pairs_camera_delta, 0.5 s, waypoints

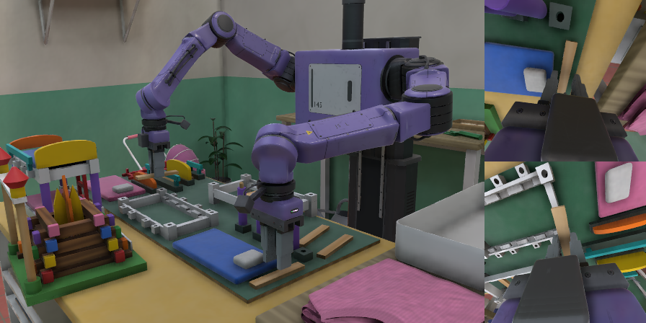R -243 30 1316, 1 97 23, -53 -19 83, 21. L 65 181 867, 3 97 25, 60 18 -78, 30. Base. Camera 440, -3 -97 -25

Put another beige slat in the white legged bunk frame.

R: position x=+148 y=-31 z=-27 rotation rx=-1.7 ry=-4.9 rz=+0.7 grip=-21 | L: position x=+0 y=+0 z=+0 rotation rx=+0.0 ry=+0.0 rz=+0.0 | base forward=+0 left=+0 turn_left=+0.0
